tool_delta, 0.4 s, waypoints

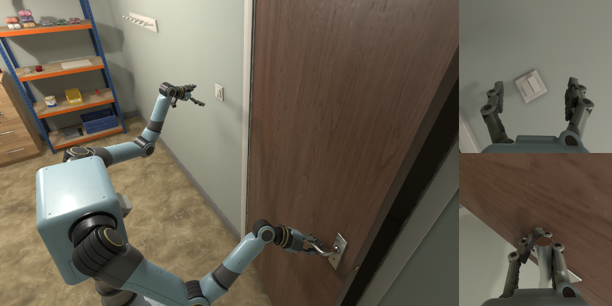R 315 791 525, 92 39 -4, 35 -78 51, 0. L -183 555 1361, 59 43 69, -47 -51 72, 104. Camera 1747, -1 58 82, 100 2 0

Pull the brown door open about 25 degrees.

R502491428504505533500 L501501499500500500500
